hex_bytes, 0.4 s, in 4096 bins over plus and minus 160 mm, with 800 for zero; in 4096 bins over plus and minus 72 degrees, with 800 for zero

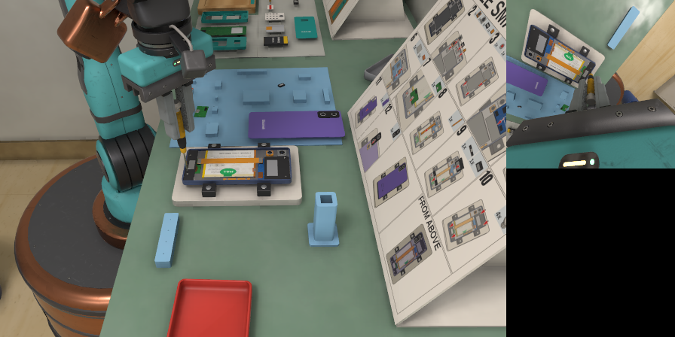R -114 387 533, 1 100 0, -72 0 -69, 15. Camera 1364, -2 66 75, 100 3 0

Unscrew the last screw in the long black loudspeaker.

7FD7FE80F800800800FFF
